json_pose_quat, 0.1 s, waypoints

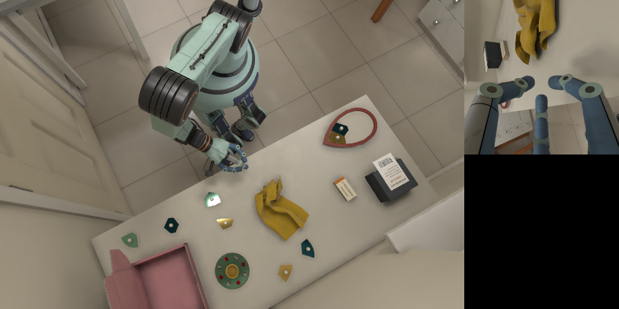R 229 -235 830, 80 24 -55, -58 9 -81, 22, tips 0 -19 147, 17 9 146, -17 9 146. Base. Camera 365 -456 1933, -16 20 -97, 78 63 0
{"arm": {"position": [0.229, -0.235, 0.830], "rotation": [0.415, -0.632, 0.613, -0.231], "gripper": 0.022, "thumb": [0.000, -0.019, 0.147], "index": [0.017, 0.009, 0.146], "middle": [-0.017, 0.009, 0.146]}, "base": [0.000, 0.000, 0.000]}

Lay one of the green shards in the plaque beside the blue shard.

{"arm": {"position": [0.209, -0.264, 0.831], "rotation": [0.377, -0.603, 0.651, -0.265], "gripper": 0.023, "thumb": [0.000, -0.019, 0.146]}}
